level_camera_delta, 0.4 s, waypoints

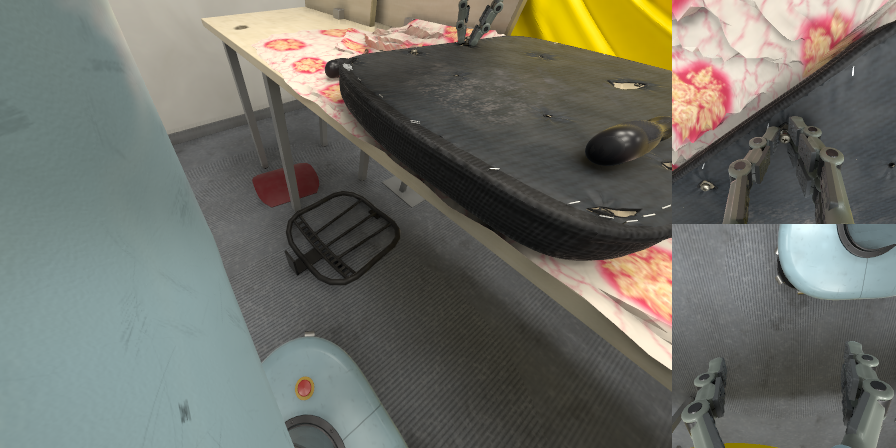R 246 355 -202, 0 100 0, -55 0 83, 104. L 272 123 589, 0 100 1, 96 0 -28, 9. Camera 944, 0 78 62, 100 0 0

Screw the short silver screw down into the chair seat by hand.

R500500500 L501500500500389499508
